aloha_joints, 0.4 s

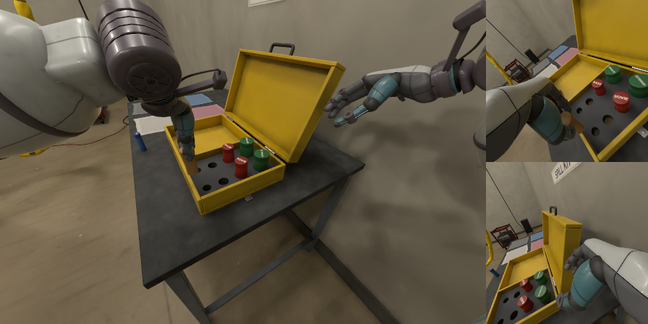R joints 31 63 47 135 79 -84 75, 554 -413 273, 36 61 -71, 86 -50 0, 58, tips 21 19 153, 30 97 154, 6 97 155. L joints 131 31 -77 122 64 -98 82, 656 -36 197, 0 0 -100, -100 7 0, 30, tips 22 -32 153, 30 -81 154, 6 -83 154. Torso joints 279. Base. Head -22 38. Camera 258 -32 440, 73 -29 -62, -37 -93 0
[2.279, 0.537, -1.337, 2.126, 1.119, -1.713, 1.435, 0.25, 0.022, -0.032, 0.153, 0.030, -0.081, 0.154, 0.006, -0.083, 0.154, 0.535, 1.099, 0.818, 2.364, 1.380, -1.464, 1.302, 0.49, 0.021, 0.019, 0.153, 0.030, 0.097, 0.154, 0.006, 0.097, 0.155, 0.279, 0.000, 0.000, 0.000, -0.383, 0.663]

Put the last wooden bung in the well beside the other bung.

[2.270, 0.458, -1.349, 1.990, 1.083, -1.676, 1.368, 0.13, 0.024, -0.054, 0.147, 0.030, -0.068, 0.150, 0.006, -0.075, 0.152, 0.501, 1.008, 0.865, 2.236, 1.434, -1.469, 1.045, 0.49, 0.021, 0.019, 0.153, 0.030, 0.097, 0.154, 0.006, 0.097, 0.155, 0.279, 0.000, 0.000, 0.000, -0.382, 0.663]
